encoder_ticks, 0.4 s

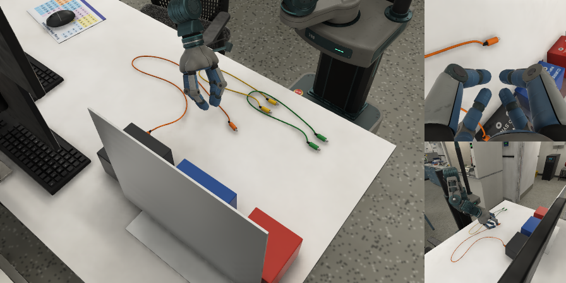R joints 23 5 31 102 -50 34 -14, 655 -45 84, 30 56 -77, 86 19 48, 25, tips 0 -22 157, 22 0 157, 0 22 158, -22 0 158. Torso joints 539. Camera 1213 536 994, -41 -42 -81, -68 73 -4
2304,2110,2404,3206,1473,2437,1889,25,0,-22,157,22,0,157,0,22,158,-22,0,158,539

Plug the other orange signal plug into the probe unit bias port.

2300,2086,2439,3132,1440,2547,1872,25,0,-22,157,22,0,157,0,22,158,-21,0,157,539
